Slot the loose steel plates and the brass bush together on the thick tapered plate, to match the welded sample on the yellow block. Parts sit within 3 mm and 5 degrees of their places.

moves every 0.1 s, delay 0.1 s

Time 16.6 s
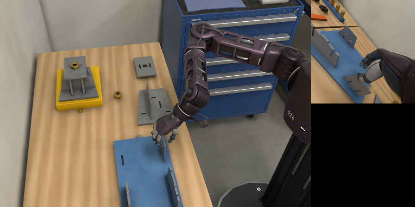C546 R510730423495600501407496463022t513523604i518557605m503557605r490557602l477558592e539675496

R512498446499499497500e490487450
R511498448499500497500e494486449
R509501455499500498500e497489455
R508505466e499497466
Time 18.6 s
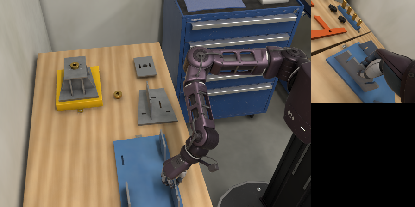C546 R516741395500600500407500462004t513530605i518547607m503546605r490546603l477546592e535676469

Rt502522491i499488495m500497497
Rt503532484i499483492m501495496
Rt504533483i499483492
Ri499481491r501495497l500499500
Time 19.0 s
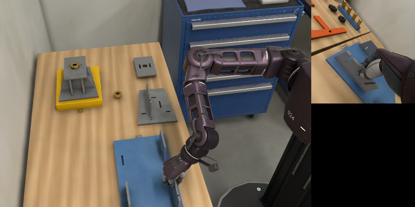C546 R516741395500600500407500462000t513532604i516545606m504543604r489541603l477541592e535676469

R502495500t503530484i500479490m500493497r501493496
R502491500
R501484499500500500500
R502481499e501486501
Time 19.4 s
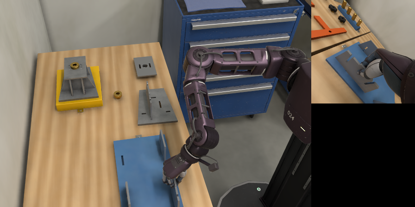C546 R516740395500600500408500462000t514532604i517546606m504543604r489540602l476540592e535676470

R502484499
hold
Rt499530484m500495497r502497499
hold
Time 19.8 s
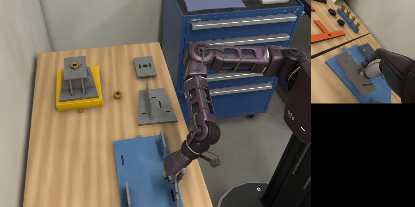C546 R516735395500600500408500462000t517532604i517546606m504542604r489538601l476540592e536672470

R501497500
R502489500t497529484
R502478501500500501500
R502465505500499502500
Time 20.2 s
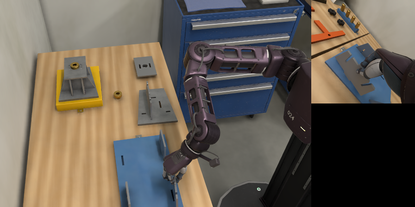C546 R516734395500600500408500462000t517533604i517546606m503542604r490538602l476540592e536671470

R501457511499499504500e505472515
R501456523499499505500t496529485e509464526
R501463536499499505500e511470538
R500475547499498505500e511486549
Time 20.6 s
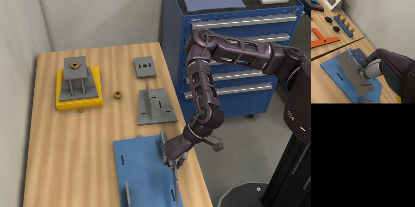C546 R515719400495600499408495461000t516533604i517546606m503543604r490538602l477540592e538661477

R499488553499498505500t495529485m501494497r500497498e512499556
R499498556500498506500e515507557
R499501556500499506500e520511558
R500502555499499505500e525517559
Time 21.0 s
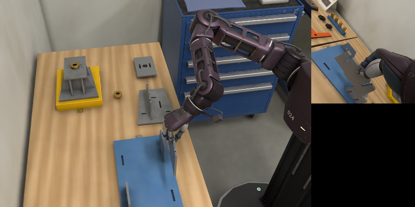C546 R514713421487599497410487459000t516533605i517546606m503543604r490538602l477540592e543659499

R500502555499498505500t494529484
R500502556500498506500
R500502556500499506500
R500502554499499505500
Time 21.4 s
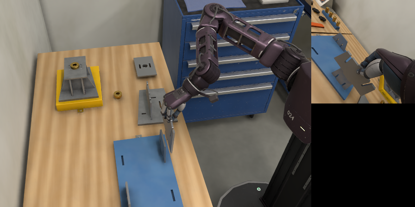C546 R513715445479598495412479457000t515533605i517546606m503543604r489539602l476540592e555667524

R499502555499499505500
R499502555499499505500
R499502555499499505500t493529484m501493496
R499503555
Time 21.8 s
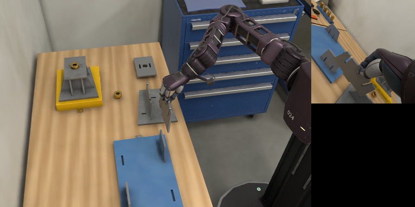C546 R511716471472596493415471456000t515533605i517546606m503543604r489539602l477540592e581682544

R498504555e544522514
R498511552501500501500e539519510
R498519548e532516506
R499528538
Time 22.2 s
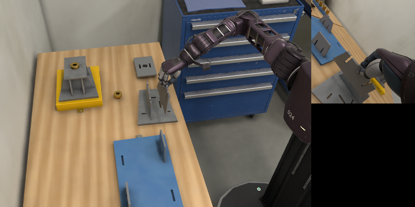C546 R510719491470595492416469455000t515533605i517546606m505543604r489539602l477540592e594688549

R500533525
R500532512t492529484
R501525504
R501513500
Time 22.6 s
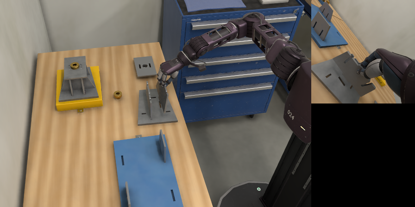C546 R509734504470595493416470455000t515533605i517546606m505543604r489539602l477540592e600690550

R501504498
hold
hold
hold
